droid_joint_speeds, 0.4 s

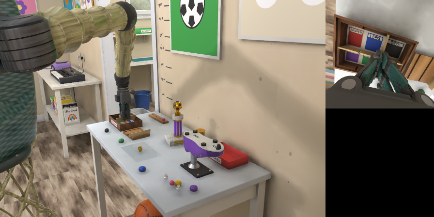R joints 101 -6 31 63 137 47 77, 881 86 817, 1 0 -100, -55 -84 0, 3. Torso joints 748. Base. Camera -407 -877 1344, 84 46 -29, 48 -88 -3

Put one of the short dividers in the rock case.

[-0.03, 0.00, 0.00, -0.03, -0.01, 0.00, -0.01, 1.00, 0.000, 0.000, 0.000, 0.000]
